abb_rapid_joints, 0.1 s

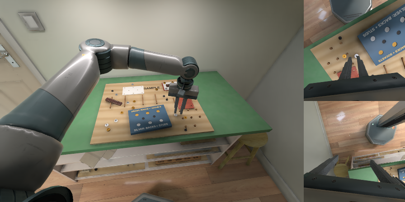R joints 17 109 11 120 -59 104 -147, 347 -492 319, 0 0 -100, 0 100 0, 128. L joints 95 12 -100 94 93 -80 81, 584 -32 48, 1 -1 -100, 0 100 -1, 20. Torso joints 615. Base. Head 12 44. Camera 134 15 543, 70 16 -70, 22 -98 0
T_ROB_R: MoveAbsJ [17.0,109.1,11.4,119.8,-58.7,104.3,-147.1], vmax, fine, tool0;
T_ROB_R: g_MoveTo 128.0;
T_ROB_L: MoveAbsJ [94.7,11.7,-99.8,93.7,93.4,-80.3,81.4], vmax, fine, tool0;
T_ROB_L: g_MoveTo 20.0;
Set_torso [614.9];
Set_base [0.0,0.0,0.0];
Set_head [12.4,44.3];

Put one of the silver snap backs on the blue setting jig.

T_ROB_R: MoveAbsJ [17.0,109.0,11.4,119.8,-58.8,104.3,-147.2], vmax, fine, tool0;
T_ROB_L: MoveAbsJ [94.3,12.9,-100.2,95.3,93.0,-80.1,81.9], vmax, fine, tool0;
Set_base [-0.1,0.1,0.0];
